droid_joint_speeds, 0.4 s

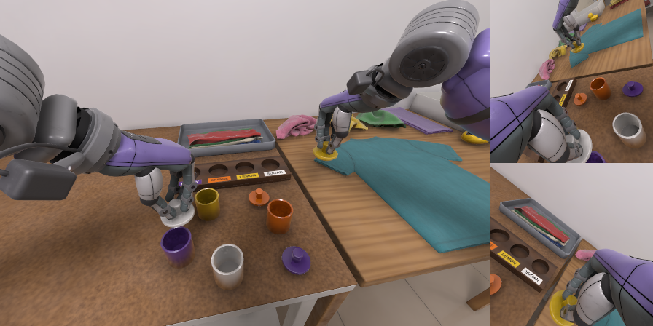R joints 123 68 -65 117 71 -83 45, 539 -263 152, 3 0 -100, 100 4 3, 8, tips 15 34 124, 22 57 126, 4 57 126, -12 51 122. L joints 121 46 -63 130 81 -78 34, 439 41 137, 2 -2 -100, -65 76 -3, 7, tips 15 -33 124, 21 -53 126, 4 -57 126, -12 -50 122. Torso joints 269. Base. Head -11 35. Camera 213 -18 367, 80 -16 -58, -20 -98 0

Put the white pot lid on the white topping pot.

[0.00, 0.00, 0.00, 0.00, 0.00, 0.00, 0.00, 1.00, 0.000, 0.000, 0.000, 0.000, 0.000, 0.000, 0.000, 0.000, 0.000, 0.000, 0.000, 0.000, 0.00, 0.00, 0.00, 0.00, 0.00, 0.00, -0.01, 1.00, 0.000, 0.000, 0.000, 0.000, 0.000, 0.000, 0.000, 0.000, 0.000, 0.000, 0.000, 0.000, 0.000, -0.075, -0.113, -0.001, 0.00, 0.00]
